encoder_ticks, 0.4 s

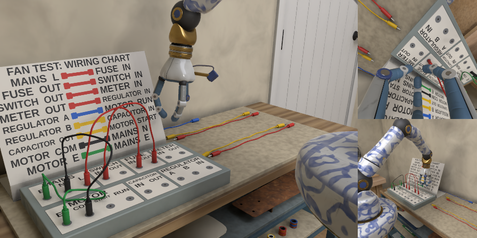R joints 3 43 18 90 -4 47 -91, 574 126 165, 1 17 -99, -25 96 16, 24, tips 0 -20 146, 17 11 146, -17 11 146. Torso joints 591. Base. Camera -110 663 461, 73 -60 -34, -63 -77 0
2084,2536,2255,3069,2002,2577,1007,24,0,-20,146,17,11,146,-17,11,146,591,0,0,2048

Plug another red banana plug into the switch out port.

2195,2512,2264,3086,2006,2606,907,27,0,-22,146,18,11,147,-19,11,147,591,0,0,2048
